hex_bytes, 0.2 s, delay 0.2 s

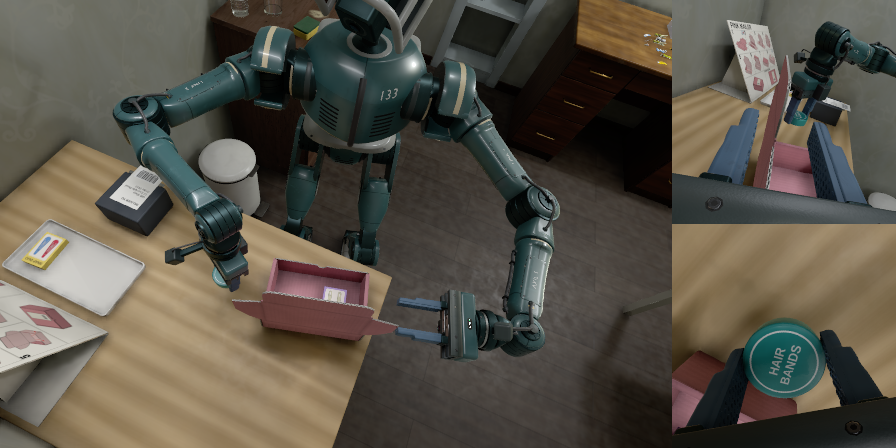R -153 732 281, -8 99 -7, -61 0 79, 57. L 187 588 162, -99 0 13, 13 -4 99, 40. Base. Camera 1632, 10 86 50, 99 -12 0

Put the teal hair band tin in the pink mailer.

6316317BC81A7F46E1825800800800800800800A25800800800
